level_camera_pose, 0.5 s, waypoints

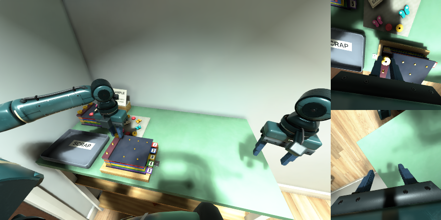R 345 371 233, 0 100 1, -90 0 44, 68. L -206 405 359, 0 100 0, 98 0 -21, 22. Base. Camera 1310, 0 61 79, 100 0 0
R586593308500600501410500544068 L449601340500600500598500479022 B500500500

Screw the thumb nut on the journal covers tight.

R586593308501600500411501545068 L449601340500600500600500503037 B500500499
